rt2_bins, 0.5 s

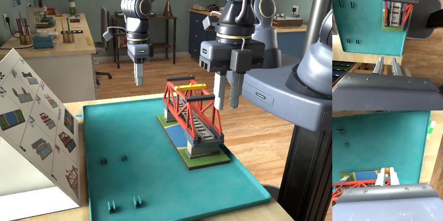R 501 -128 158, 0 0 -100, 0 -100 0, 13. L 398 245 225, 0 0 -100, -100 0 0, 22. Base. Camera 666 700 444, -27 -87 -42, -96 29 1

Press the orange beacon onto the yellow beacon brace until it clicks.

0 74 186 170 128 128 128 255 128 128 128 128 128 128 203 128 128 128
